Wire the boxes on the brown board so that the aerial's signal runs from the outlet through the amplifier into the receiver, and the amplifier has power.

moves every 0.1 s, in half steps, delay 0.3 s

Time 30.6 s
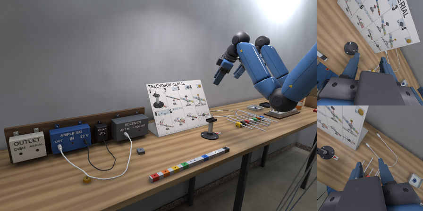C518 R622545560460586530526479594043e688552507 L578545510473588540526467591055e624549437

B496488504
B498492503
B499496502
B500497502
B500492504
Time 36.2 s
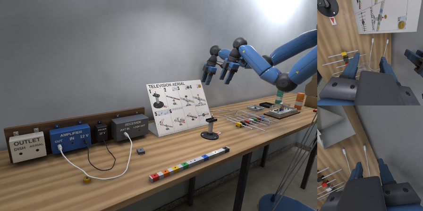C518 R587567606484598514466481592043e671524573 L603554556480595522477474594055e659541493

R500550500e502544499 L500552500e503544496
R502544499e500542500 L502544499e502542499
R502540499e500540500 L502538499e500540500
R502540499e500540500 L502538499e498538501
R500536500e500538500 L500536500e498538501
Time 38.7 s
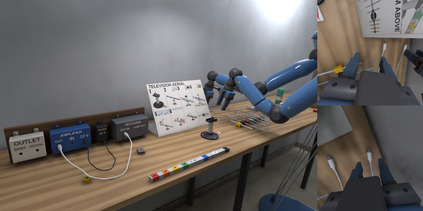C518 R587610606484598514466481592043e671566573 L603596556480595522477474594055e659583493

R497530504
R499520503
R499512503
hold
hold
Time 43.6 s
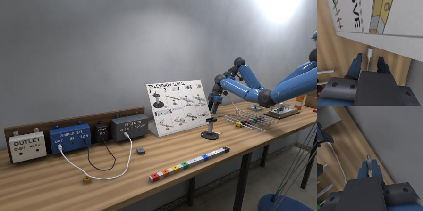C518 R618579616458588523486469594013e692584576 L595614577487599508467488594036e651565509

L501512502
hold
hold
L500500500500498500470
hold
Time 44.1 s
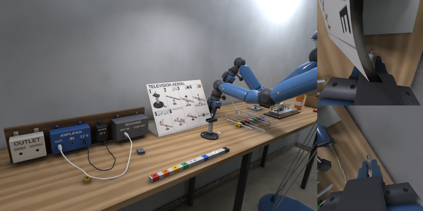C518 R618579616458588523486469594013e692584576 L595621578487599508465488593030e651564510

hold
hold
hold
hold
hold
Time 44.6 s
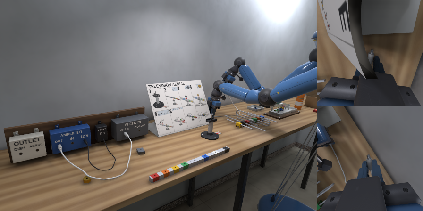C518 R618579616458588523486469594013e692584576 L595622578487599507465488593014e651564510

hold
R500496500 L502496499
R500488500e500490500 L502488499e502490499
R500476500e502476499 L500476500e500476500
R502464499e502466499 L500464500e500464500
R502456499e500460500 L501456497e500462500
R502446499e495454503 L500446500e500460500
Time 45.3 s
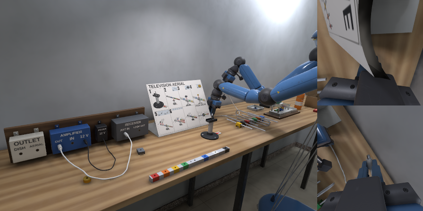C518 R618577616458588523486469594013e692583576 L595620578487599507465488593014e651564510

R500450500e496458502 L500450500e500460500
R500458500e500460500 L500458500e500460500
R500462500e502462499 L500462500e500460500
R500464500e504462498 L500462500e500462500
R502462499e502462499 L502462499e502462499
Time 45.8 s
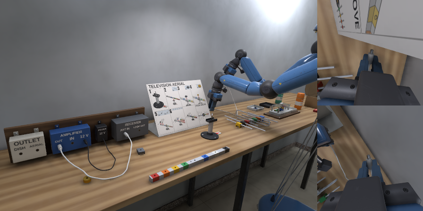C518 R618565616458588523486469594013e691571576 L595607578487599508465488593014e651553510

R502458499e502460499 L502460499e502462499
R500458500e500460500 L500458500e500460500
R500462500e502462499 L500462500e500462500
R500464500e502464499 L500464500e500462500
R500464500e502464499 L500464500e502462499
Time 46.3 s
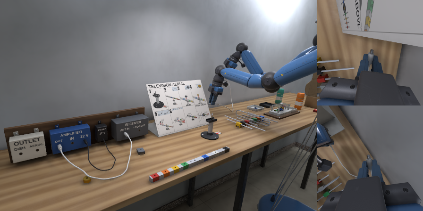C518 R618554616458588523486469594013e691561576 L595596578487599508465488593014e651542510

R501462497e502462499 L500462500e502462499
R501460497e502462499 L502460499e502462499
R500458500e500460500 L502458499e502462499
R500464500e504462498 L500464500e500462500
R502474499e509468496 L500474500e500462500
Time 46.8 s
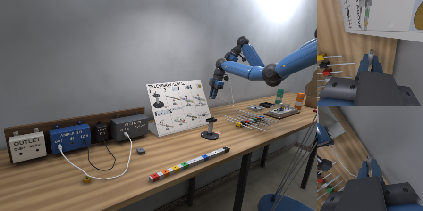C518 R618543616458588523486469594013e691550576 L595586578487599508465488593014e651531510

R500488500e507482497 L500486500e500478500
R500496500
hold
hold
hold
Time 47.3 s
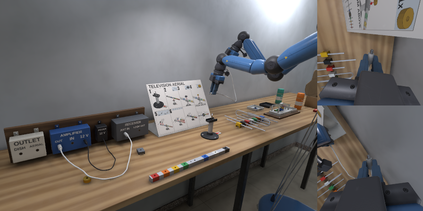C518 R618537616458588523486469594013e692541576 L595579578487599508465488593014e651522510

hold
hold
hold
hold
hold
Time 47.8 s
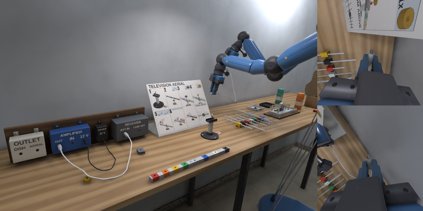C518 R618537616458588523486469594013e692541576 L595579578487599507465488593014e651522510

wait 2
L506482493501504502500
L509460487503508505500
L516436482502510508500
R502498499501500502500 L519414475502512510500
R502498499 L520406473502514510500
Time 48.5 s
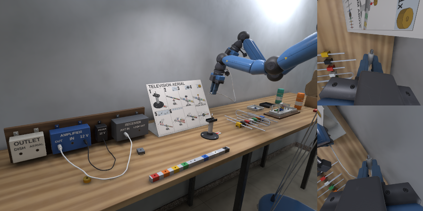C518 R618537616458588523486469594013e692541576 L595578577486599508466488593014e651523509

R502496495499502503500 L518408469503516512500
R499492480494506507500 L512416456503520516500
R500486462493512512500 L502428439504524518500
R502480444488516517500 L492440422504526522500
R503476432485520520500 L486448411504530527500
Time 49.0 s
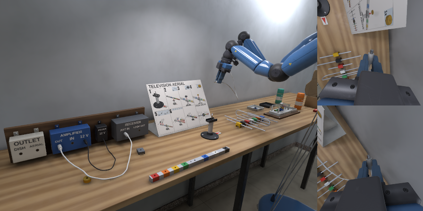C518 R618536616457587523487469594013e693542575 L600556571478597514479482596014e656531504

R503474428482520522500 L487452407501530530500
R503474428482520522500 L487452407501530530500
R504476429481520520500 L485452408499528531500
R505476431478520519500 L484452410497528530500
R503476432478518519500 L484452410495526531500
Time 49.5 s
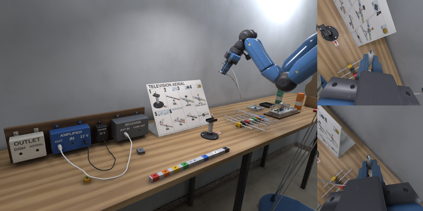C518 R618531601446582520506480598013e696545569 L598539550462589525509476597014e660541492

R502478435479516517500 L486454414495524531500
R504482447484514512500 L491464429495518522500
R502486463488510508500 L495476452495512513500
R500494482493504503500 L496488478496506506500
hold
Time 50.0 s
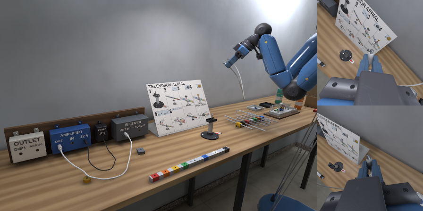C518 R619525582435574516526502596013e699548561 L595526525445576536540486591014e662548478

hold
hold
R502498499
hold
L500498496
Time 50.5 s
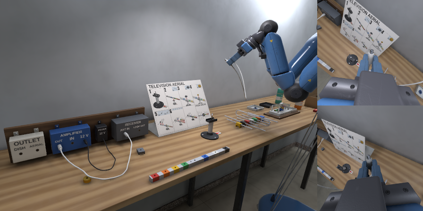C518 R619523577433573515530509595013e699549559 L594523519443573537545490589014e661549475

hold
hold
hold
B500502499
B500509495
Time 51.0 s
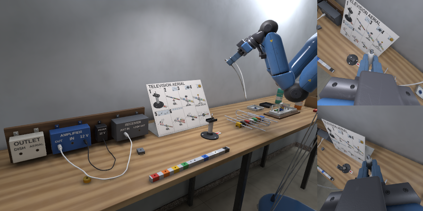C518 R620523576433573515530509595013e699549559 L594523518443573537545490589014e661549475

B500520489
B500530483
B500539479
B501546476
B501551474
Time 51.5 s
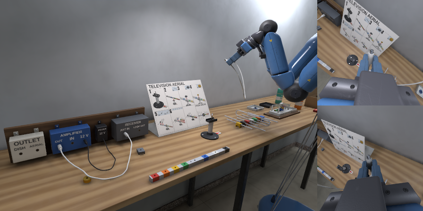C518 R620523576433573515532509594013e698549556 L593523519443573538547491588014e659549472

B501554471
B501554470
B501553471
B501550473
B501546475
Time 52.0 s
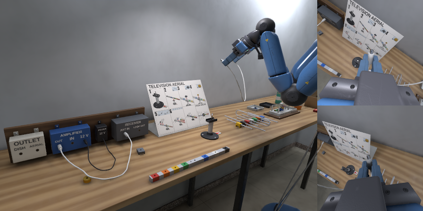C518 R616523562435573522541509591013e693549536 L584523507447573543555490583014e646549456

B500539479
B500531483
B500521488
B500511494
B500503498
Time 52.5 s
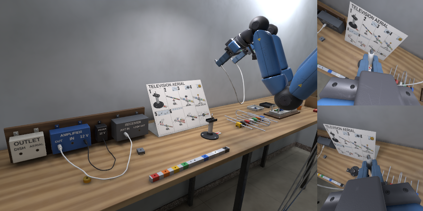C518 R611523549438573528550508586013e686549516 L574523498452573549563490577014e631549442

B502503499
B504509498
B505516497
B507522496
B509527495
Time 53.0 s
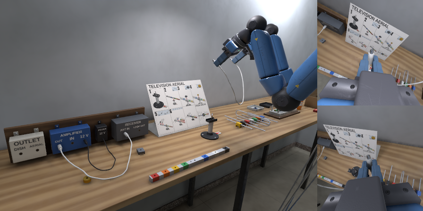C518 R611523548439573530552509585013e683549512 L572523497453573550565490576014e627549439

B512531494
B513534493
B514538492
B516542491
B518546490
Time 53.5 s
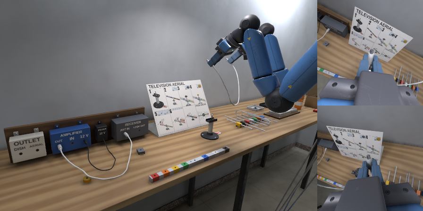C518 R601523541439573531553509584013e674549505 L562523492454573550566490574014e616549433

B519550489
B520554489
B521557488
B522559487
B523562487
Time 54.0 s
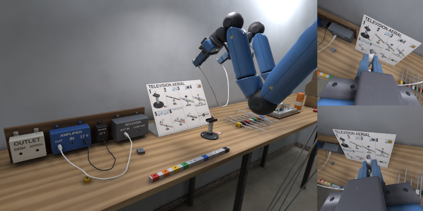C518 R583523533440573533556509582013e654549493 L542523484456573552569491572014e593549423

B524564487
B525565486
B526566486
B526567486
B526568485
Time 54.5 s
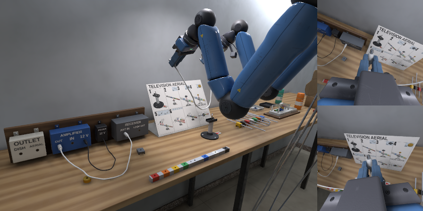C518 R557523520442573536560509579013e626549477 L514523473458573554572491569014e562549409

B525568485
B525568486
B525567486
B525566486
B525565486
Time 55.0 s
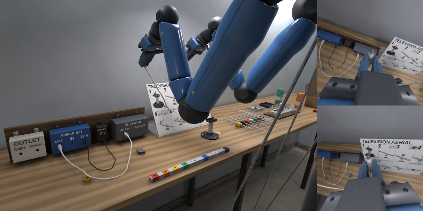C518 R527523507444573539564509576013e594549461 L481523464462573556576490564014e526549397

B524564487
B523561487
B522558488
B521555488
B520553489
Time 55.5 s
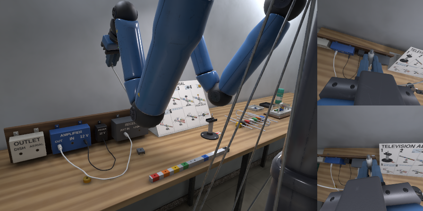C518 R498523496446573542568509572013e562549446 L449523455465573558579490560014e491549386

B519550489
B517545490
B515541491
B514537493
B512533494
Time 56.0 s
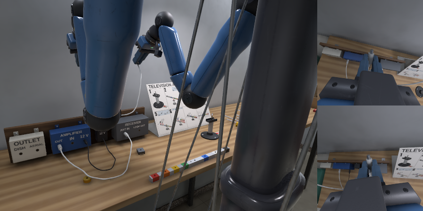C518 R473523489448573544572509569013e534548436 L422523450467573560582490557014e461549379

B510528494
B509524495
B507519496
B505514497
B503508498
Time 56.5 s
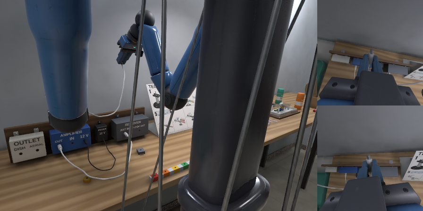C518 R456523484450573546574508567013e516548430 L404523447469573561583490554014e441549375

B501504499
hold
hold
hold
hold
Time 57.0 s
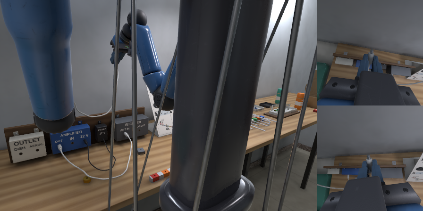C518 R450523483450573546574508566013e510548428 L398523446470573561584490553014e434549374

hold
R490512483499500498500 L494514487
R482526462496502497500 L493530472497500499500
R473542440491502495500 L491548453492500497500
R467556421485502492500 L487562440485500496500
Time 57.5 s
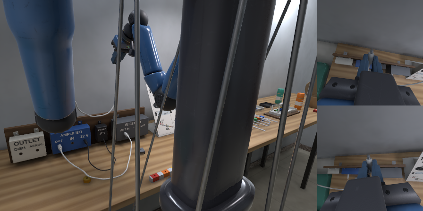C518 R451523483450573546574509566013e510549428 L399523446470573561584490553014e435549374

R461562412484504490500 L484570434482500495500
R459564413483504488500 L482572435480500494500
R461570419481502487500 L485576441479500492500
R467578425480502485500 L490580447478500491500
R470584432481502483500 L496582453477500489500
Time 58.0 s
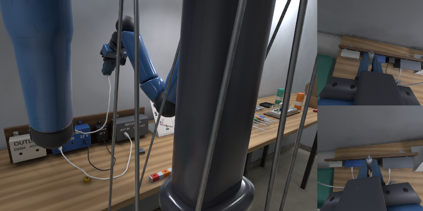C518 R443536466456580540577510563013e511552417 L396537433472579554584493554014e438554361

R473588438482504482500 L498584459477500489500
R472592440482504482500 L499586461477500489500
R472592440482504482500 L497586461477500489500
R472592445485502483500 L496586464477502489500
R471594454486502485500 L495588471480502490500
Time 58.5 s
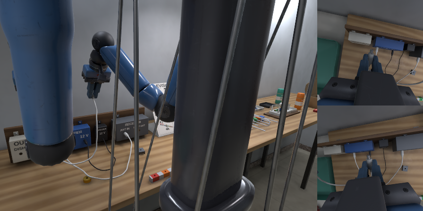C518 R433558446471592527580508559013e511553410 L393559419480591536584497555014e443557350

R469598473487504486500 L493596490483500493500
R468600493490502489500 L490600511486500493500
R469602506491502491500 L489602523488500494500
R468600511492502493500 L488600526491500495500
R474580510494502496500 L491582522494500496500
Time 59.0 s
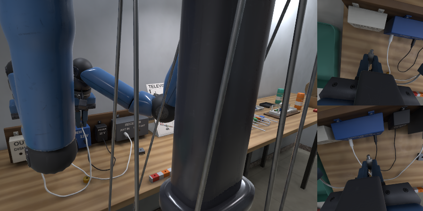C518 R425585432487598514583503555013e507552407 L392585411490598517584499554014e446558345

R484554508497500499500 L493554517496500497500
R491526504500500500500 L497526508497500499500
R498504501500500500500
R500496500
hold
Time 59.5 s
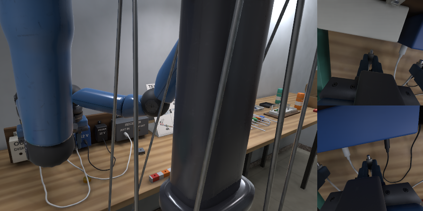C518 R418609434494599508584500554013e499548410 L389609417495599509584500554014e442557350

hold
hold
R498500501
R498500501 L501500502
hold
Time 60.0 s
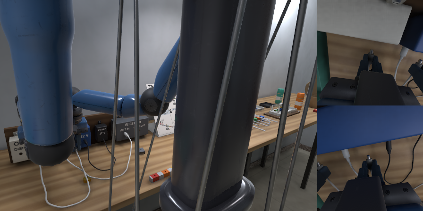C518 R418609434494599508584500554013e499548410 L389609417494600508584500554014e442557350

hold
hold
R493498512 L492498511
R484498523 L484498523
R481500529 L481500529
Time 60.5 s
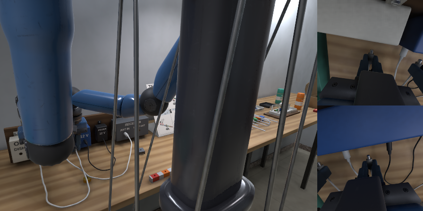C518 R418609434494599508584500554013e498547410 L389610418494600508584500554014e442557350

R482500528 L481500529
R484498523 L484500523
R488498517 L488498517
R490498516 L488498517
R485500520 L485500520503500501500
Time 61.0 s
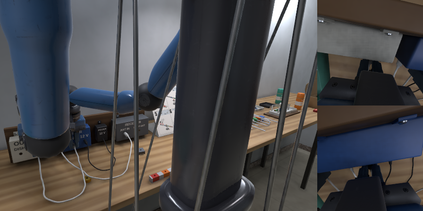C518 R413609441495600508584500554013e494544413 L385610424495600508584500554014e438555356

R483500526 L483500526
R480500527 L481500529
R482500526 L481500529
R485500520
R489500514 L488500517
